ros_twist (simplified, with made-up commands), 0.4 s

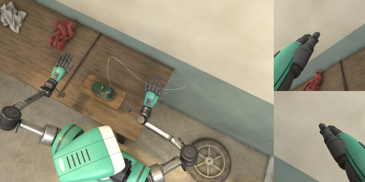R 570 -41 276, 88 11 -47, 46 6 88, 30, tips 55 104 75, 26 143 97, 4 154 102, -18 145 98, -40 123 85. L 444 504 206, 68 2 -73, -73 -2 -68, 29, tips 56 -104 74, 27 -143 97, 4 -153 102, -18 -145 97, -39 -122 85. Base. Camera -5 -186 1776, 32 14 -94, 47 -88 3

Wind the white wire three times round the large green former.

right_twist: {linear: {x: -0.074, y: -0.084, z: 0.062}, angular: {x: 0.00, y: 0.00, z: 0.00}}
right_gripper: {position: 0.030}
right_thumb: {thumb_x: 0.000, thumb_y: 0.000, thumb_z: 0.000}
right_index: {index_x: 0.000, index_y: 0.000, index_z: 0.000}
right_middle: {middle_x: 0.000, middle_y: 0.000, middle_z: 0.000}
right_ring: {ring_x: 0.000, ring_y: 0.000, ring_z: 0.000}
right_little: {little_x: 0.000, little_y: 0.000, little_z: 0.000}
left_twist: {linear: {x: 0.000, y: 0.000, z: 0.000}, angular: {x: 0.00, y: 0.00, z: 0.00}}
left_gripper: {position: 0.029}
left_thumb: {thumb_x: 0.000, thumb_y: 0.000, thumb_z: 0.000}
left_index: {index_x: 0.000, index_y: 0.000, index_z: 0.000}
left_middle: {middle_x: 0.000, middle_y: 0.000, middle_z: 0.000}
left_ring: {ring_x: 0.000, ring_y: 0.000, ring_z: 0.000}
left_little: {little_x: 0.000, little_y: 0.000, little_z: 0.000}
cmd_vel: {linear: {x: 0.000, y: 0.000}, angular: {z: 0.000}}
